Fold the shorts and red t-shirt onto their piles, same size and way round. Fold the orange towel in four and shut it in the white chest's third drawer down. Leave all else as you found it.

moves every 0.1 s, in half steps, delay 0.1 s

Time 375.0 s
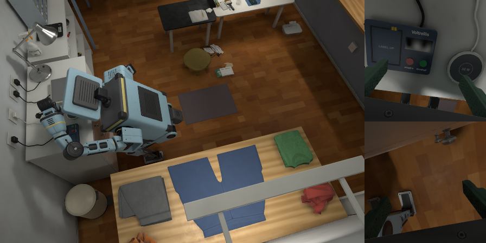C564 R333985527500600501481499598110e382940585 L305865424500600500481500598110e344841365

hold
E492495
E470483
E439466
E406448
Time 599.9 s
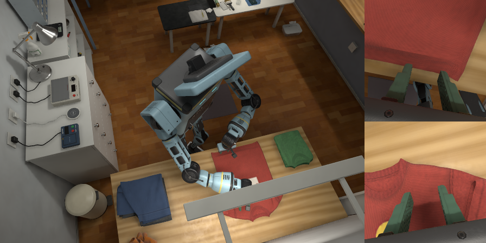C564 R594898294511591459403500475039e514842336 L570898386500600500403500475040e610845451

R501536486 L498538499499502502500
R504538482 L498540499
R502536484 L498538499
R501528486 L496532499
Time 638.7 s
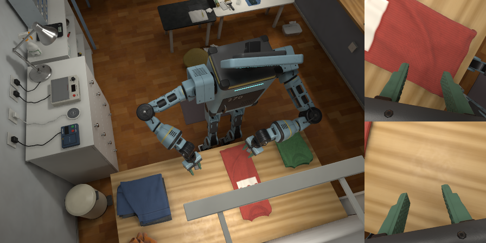C564 R521880348526591467422500437050e449809413 L602881378477597488452500588050e686823414

hold
hold
hold
hold
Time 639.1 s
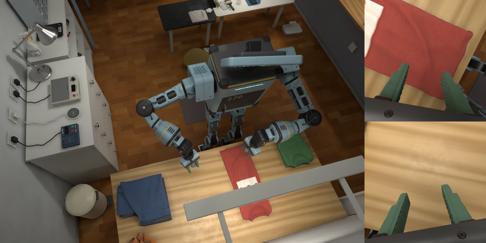C564 R518880350525591466420500440050e449809417 L600881378477597489454500589050e685823411

hold
E506500
E523502
E542504
E549505
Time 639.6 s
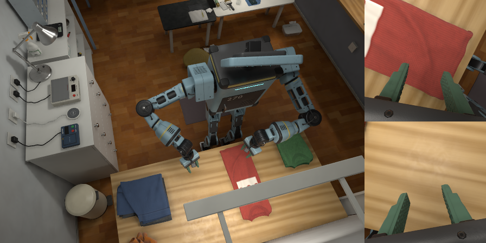C564 R518880350525591466420500440050e449809417 L600881378477597489454500589050e685823411

E536504
hold
hold
hold
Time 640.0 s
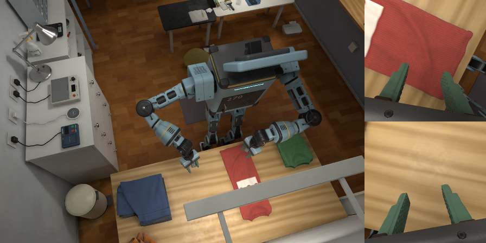C564 R518880350525591466420500440050e449809417 L600881378477597489454500589050e685823411

hold
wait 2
R515504498500492500500 L504504493500502500500
R533506494500484502503 L510506486500502502503
R543508492501480502500 L513510481500504502500
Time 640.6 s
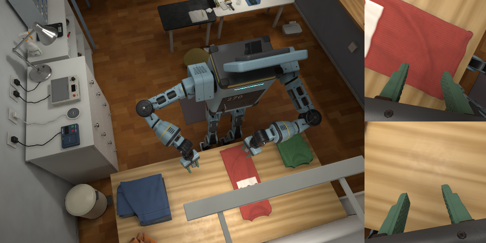C564 R519881350526591467422500438050e449810417 L601881377477597489455500589050e685823411

R550510492501478502500 L514510477500504502500
R554512491500474502500 L514512477500506502500
R558512490500472502505 L517512475500506502505
R563514489501470502500 L520514472498506501500
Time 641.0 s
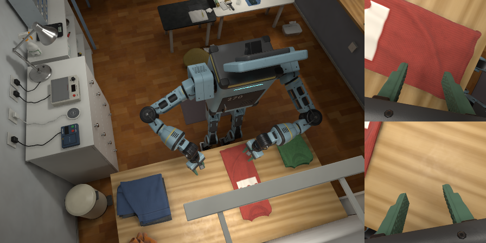C564 R530883348530591472433499426053e455820412 L603883372475596489458499591053e686823412

R567514488501468502503 L520514470498506501503
R569514489500466502500 L520516470500506502500
R571514489500466502503 L520514468500506502503
R571514487501466502500 L520514468500506502500
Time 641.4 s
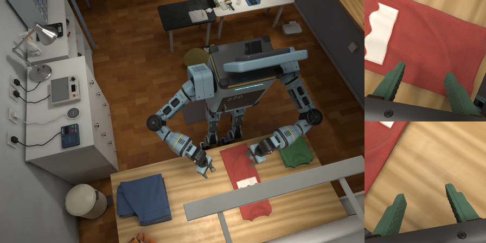C564 R544886346534592480453498412061e464830404 L608886366473596490462499593061e687824413

R571514487501466502500 L520516468500506502500
R571516489501464502500 L520516468497508503500
R569516489500466502505 L520514468497508503505
R569514489500466502500 L520514468500506502500
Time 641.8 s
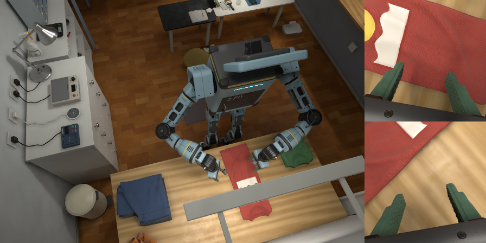C564 R559889343536593491477499403064e478837394 L612889359471595490467499594064e687825413

R566514490501468502500 L518514470500506502500
R563512489501470502500 L518514471498506501500
R558512490500470502504 L517514475498506501504
R554510491500472502500 L516512477500504502500
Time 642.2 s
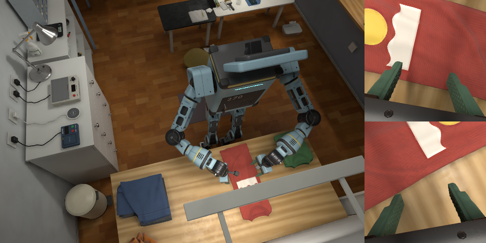C564 R573892341536593500501500400069e492839387 L616892353469595491472500596069e685826413

R548512491500476502500 L516510477500504502500
R541510492500480502500 L514508479500504502500
R534508494500484502500 L510508484
R521504497500490500500 L504504491500502500500
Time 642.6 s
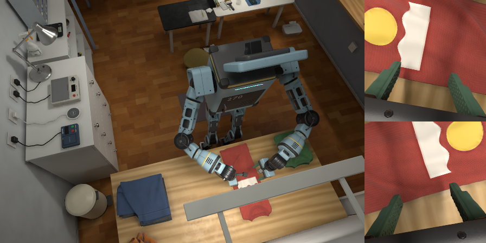C564 R584895339534594507520500402073e505840382 L619895348467594492475500597073e684827412

R506500500500496500503
hold
hold
hold
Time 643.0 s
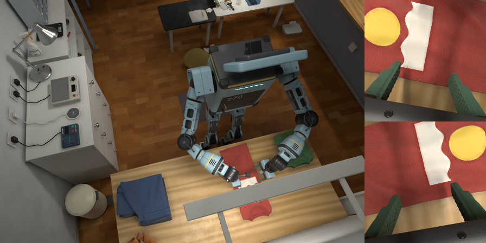C564 R587895338533594509525500403076e508840381 L620895347467594492476500597073e683827412

hold
R500516500 L502516500
R499532498 L503530503e496508501
R498542500 L503542503
R499542498 L503544503498500500500
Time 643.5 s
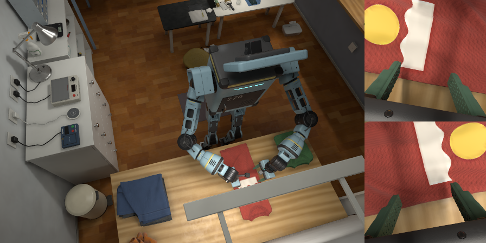C564 R586899338533594509525500403076e509841382 L620899347467594492476500597073e682828412

R498542500500502500500 L503542503
R498536500 L503534503
R498522500 L502520500
hold
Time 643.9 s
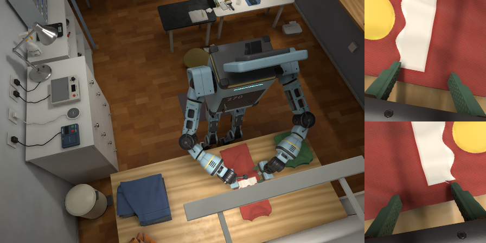C564 R586907338533594509524500403076e510844383 L621907347467594491476500597073e680832413

L500500500
hold
L500502500
R502504500 L498504500
R502508500 L496508499
